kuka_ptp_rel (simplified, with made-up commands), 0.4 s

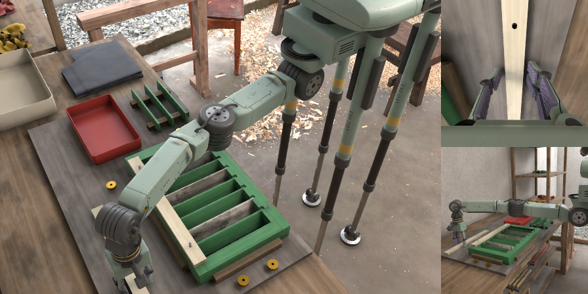R joints -7 96 -95 24 -83 93 -58, 906 229 38, 0 0 -100, 100 -3 0, 49. Torso joints 587. Base. Camera 1007 747 981, -39 -59 -71, -83 56 0

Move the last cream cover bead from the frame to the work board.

PTP_REL {A1 -0.26, A2 0.39, A3 0.08, A4 -0.59, A5 0.06, A6 0.46, A7 -0.31}
GRIP(50.5)
